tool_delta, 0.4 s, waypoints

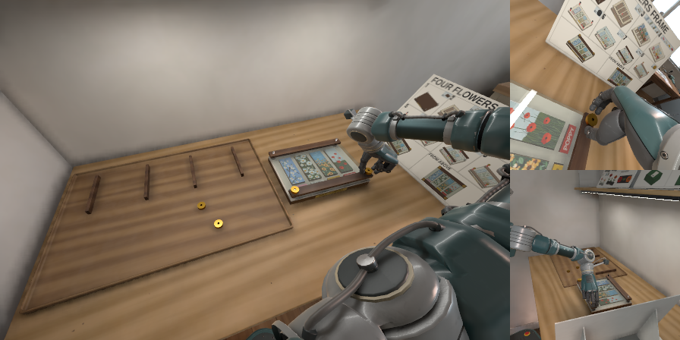R 384 491 469, 0 100 -1, 99 0 16, 31, tips 15 24 125, 24 70 125, 7 70 125, -10 40 66, -22 39 60. Base. Head -38 46. Camera 558, 0 72 69, 100 0 0

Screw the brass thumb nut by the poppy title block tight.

R501502500501501400501t500499500m500500500r500500500l500500500 B500500500
